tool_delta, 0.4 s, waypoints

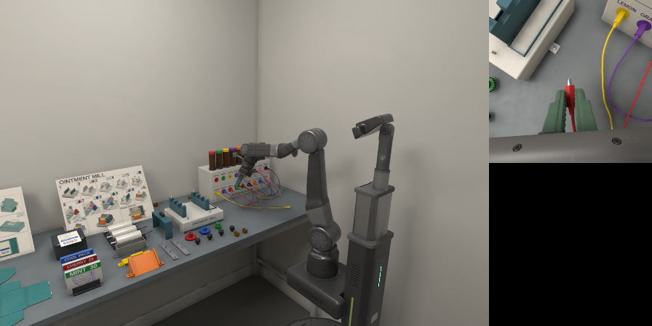R -42 560 1574, -44 89 11, 25 0 97, 11. Base. Camera 732, 0 27 96, 100 1 0

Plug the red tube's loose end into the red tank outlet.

R571552534477500545489 B500500500
